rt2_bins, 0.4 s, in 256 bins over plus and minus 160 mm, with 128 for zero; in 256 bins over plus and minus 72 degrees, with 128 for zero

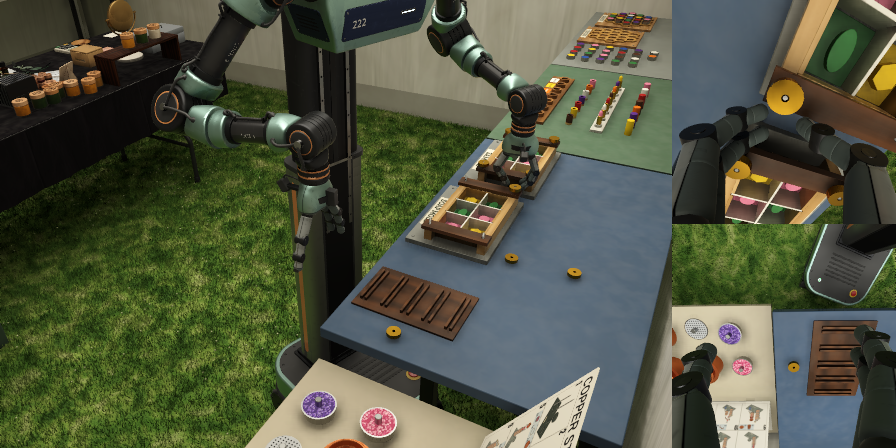R 265 -302 195, 0 0 -100, -38 92 0, 126, tips 0 -75 146, 12 74 147, -12 74 147. L 240 373 71, -4 3 -100, -76 -66 1, 26, tips 0 20 144, 12 -23 146, -12 -22 146. Base. Camera 1065 -869 881, -66 51 -55, 63 78 -4

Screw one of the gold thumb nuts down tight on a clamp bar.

0 131 124 126 128 128 128 0 128 128 128 128 128 128 128 128 128 131 125 128 128 128 214 190 128 130 129 128 127 128 128 126 128 129 126 128
